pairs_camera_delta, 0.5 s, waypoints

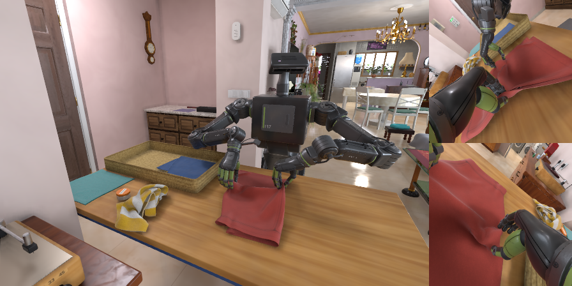R 83 176 938, 7 96 28, -45 28 -85, 46, tips 15 16 124, 21 77 126, 4 77 125, -13 77 121, -27 80 109. L 261 161 836, -12 92 37, 89 27 -38, 0, tips 17 -31 123, 21 -46 124, 5 -46 125, -12 -47 122, -28 -49 110. Base. Camera 1295, -1 -95 -31

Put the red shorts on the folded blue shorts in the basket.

R: position x=+0 y=+12 z=+3 rotation rx=-0.4 ry=+0.0 rz=+0.0 thumb thumb_x=+0 thumb_y=+0 thumb_z=+0 index index_x=+0 index_y=+0 index_z=+0 middle middle_x=+0 middle_y=+0 middle_z=+0 ring ring_x=+0 ring_y=+0 ring_z=+0 little little_x=+0 little_y=+0 little_z=+0 | L: position x=+0 y=+0 z=+0 thumb thumb_x=+2 thumb_y=-27 thumb_z=-11 index index_x=-2 index_y=+15 index_z=-8 middle middle_x=+0 middle_y=+7 middle_z=-4 ring ring_x=+0 ring_y=+0 ring_z=+0 little little_x=+0 little_y=+0 little_z=+0 | base forward=+0 left=+0 turn_left=+0.0
